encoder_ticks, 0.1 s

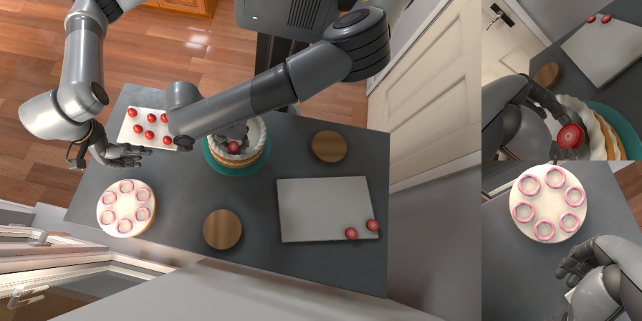R joints 52 65 -38 93 92 -101 101, 576 -260 1027, -32 67 -67, 28 -61 -74, 49, tips 17 14 124, 27 80 124, 6 80 124, -16 80 121. L joints 108 13 -108 68 -64 101 -9, 453 -47 969, -1 0 -100, 27 -96 0, 15, tips 16 -24 123, 25 -67 125, 6 -45 65, -13 -42 58. Torso joints 672. Base. Camera 710 49 1614, -31 -9 -95, -27 96 0
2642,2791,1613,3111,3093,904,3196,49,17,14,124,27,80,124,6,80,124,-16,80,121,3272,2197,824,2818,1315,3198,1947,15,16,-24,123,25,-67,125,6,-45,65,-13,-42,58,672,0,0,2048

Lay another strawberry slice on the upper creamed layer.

2642,2791,1613,3112,3093,904,3197,49,17,14,124,27,80,124,6,79,124,-16,80,121,3271,2198,823,2819,1314,3195,1947,0,17,-27,123,25,-64,124,6,-45,65,-13,-42,58,672,0,0,2048
